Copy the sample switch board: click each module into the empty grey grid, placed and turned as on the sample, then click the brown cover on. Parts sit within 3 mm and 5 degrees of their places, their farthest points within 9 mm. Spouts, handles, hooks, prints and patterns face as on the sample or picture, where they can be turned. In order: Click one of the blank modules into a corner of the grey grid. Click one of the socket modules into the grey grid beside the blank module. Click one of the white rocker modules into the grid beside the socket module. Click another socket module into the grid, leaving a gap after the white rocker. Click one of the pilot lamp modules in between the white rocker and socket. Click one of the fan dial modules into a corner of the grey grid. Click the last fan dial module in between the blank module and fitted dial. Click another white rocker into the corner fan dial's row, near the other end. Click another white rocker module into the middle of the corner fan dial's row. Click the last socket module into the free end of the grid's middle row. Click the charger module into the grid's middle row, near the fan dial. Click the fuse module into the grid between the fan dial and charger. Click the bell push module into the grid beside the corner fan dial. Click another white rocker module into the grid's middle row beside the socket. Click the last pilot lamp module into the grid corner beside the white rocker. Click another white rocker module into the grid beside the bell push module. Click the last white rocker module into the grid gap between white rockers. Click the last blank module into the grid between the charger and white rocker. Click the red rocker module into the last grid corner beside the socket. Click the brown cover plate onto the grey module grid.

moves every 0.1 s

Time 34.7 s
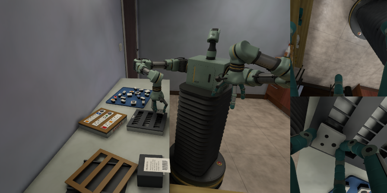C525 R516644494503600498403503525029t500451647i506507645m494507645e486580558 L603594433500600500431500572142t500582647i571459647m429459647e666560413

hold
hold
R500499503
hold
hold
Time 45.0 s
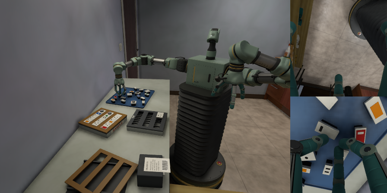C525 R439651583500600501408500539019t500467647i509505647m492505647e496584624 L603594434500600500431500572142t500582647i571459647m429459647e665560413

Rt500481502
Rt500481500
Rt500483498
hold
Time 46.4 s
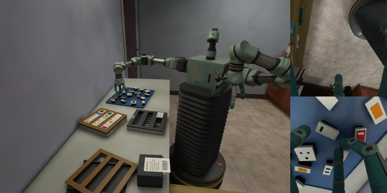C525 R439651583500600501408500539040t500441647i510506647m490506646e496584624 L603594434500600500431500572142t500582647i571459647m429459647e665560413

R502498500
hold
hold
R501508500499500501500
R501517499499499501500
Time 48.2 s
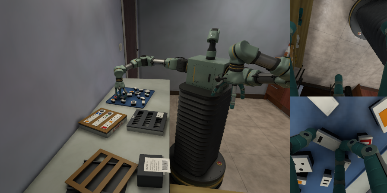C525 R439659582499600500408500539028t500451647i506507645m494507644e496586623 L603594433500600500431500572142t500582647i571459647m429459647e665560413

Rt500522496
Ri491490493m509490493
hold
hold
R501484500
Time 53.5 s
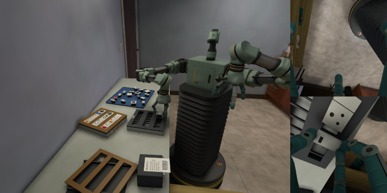C525 R525644483498600503597503475029t500452647i506507645m494507644e491594541 L603594433500600500431500572142t500582647i571459647m429459647e665560413

hold
hold
R500499501
R499502501
R498508501501500501500
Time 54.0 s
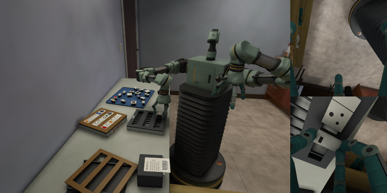C525 R525645483498600503597503475029t500452647i506507645m494507644e491594541 L603594433500600500431500572142t500582647i571459647m429459647e665560413

R498513502
R498516502
R499515502
R500514502
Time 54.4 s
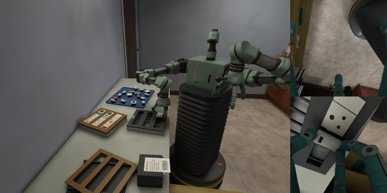C525 R525650483497600504597504475029t500452647i506507645m494507644e491597541 L603594433500600500431500572142t500582647i571459647m429459647e665561413

R500513502
R500513502
R500511502
hold
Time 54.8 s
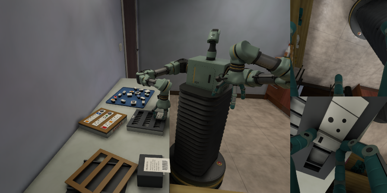C525 R525654483497600504597504475029t500452647i506507645m494507644e492599541 L604594433500600500431500572142t500582647i571459647m429459647e665560413

R500503501
R500499501
R500498501
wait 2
Rt500495500i505502499m495503499
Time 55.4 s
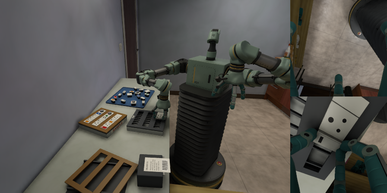C525 R524653483497600504597504475029t500452647i506507645m494507644e492600541 L603594433500600500431500572142t500582647i571459647m429459647e665561413

Rt500478498i506504499m494504499
Ri506503499m494503499
Rt500483497i506504500m493503500
Rt500502500i502499502m498499502
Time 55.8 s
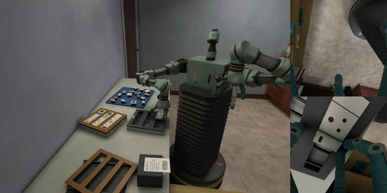C525 R524653483497600504597504475053t500430645i513511644m487511643e492600541 L603594433500600500431500572142t500582647i571459647m429459647e665561413

Rt500509501i499497502m501496502
Rt500510501i498496501m504495501
Rt500506501i498497501m502497502
Rm501498502
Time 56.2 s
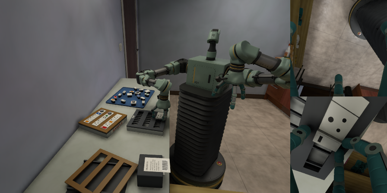C525 R525653483497600504597504475042t500441647i512508646m489508646e492600541 L603594433500600500431500572142t500582647i571459647m429459647e665560413

Rm502496501
Rt500501500i499498501m501496502
Rm500496501
Ri500497500
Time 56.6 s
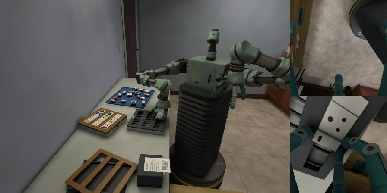C525 R525653483497600504597504475040t500442647i511507647m489506648e492600541 L604594433500600500431500572142t500582647i571459647m429459647e665560413

Rm498497498
R500497502i500498498m495499499
R501493501i500499498m493502500
R501488501i500500498m493503499
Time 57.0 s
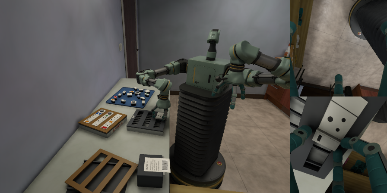C525 R525652483497600504597504475043t500442647i511506646m485507647e492599541 L603594433500600500431500572142t500582647i571459647m429459647e665560413

R500485501499500500500m497503499
R496487503498500499500i501501500m503501499
R489491505496500498500i501501501m505499500
R487495505496500497500
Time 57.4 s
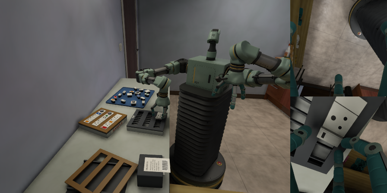C525 R523649483498600502597502475043t500442647i512507646m486508646e491597543 L604594433500600500431500572142t500582647i571459647m429459647e665561413

R490498505497500498500i500500501
Rm502499500
hold
hold
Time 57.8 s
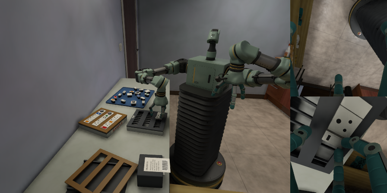C525 R521649484499600500597501475041t500442647i512507646m488507646e490598546 L603594433500600500431500572142t500582647i571459647m429459647e665561413

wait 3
R500499502
R499499502
hold
R500499502
hold
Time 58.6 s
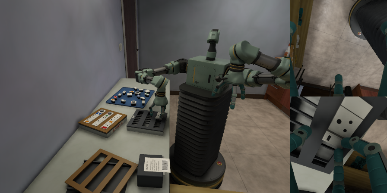C525 R521649484499600500597501475041t500442647i512507646m488507646e489598546 L603594433500600500431500572142t500582647i571459647m429459647e665561413

hold
Rt500513500i495497500m505497500
Rt500519500
Rt500518501
Rt500515500m502499500
